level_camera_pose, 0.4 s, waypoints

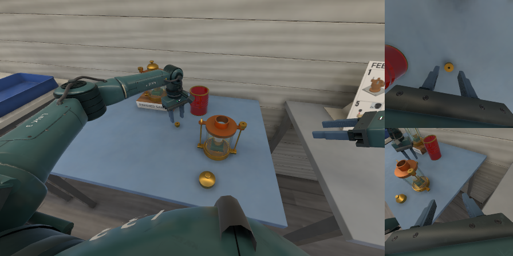R 392 292 296, -46 65 61, 80 0 60, 63. L -74 428 515, 0 100 -1, -76 -1 -64, 45. Base. Head 13 44. Camera 486, 0 70 72, 100 0 0
R598573324454565561580500560063 L482607379500600499424499436045 B500500500 E500500

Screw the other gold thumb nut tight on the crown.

L481611379500600500424500436045
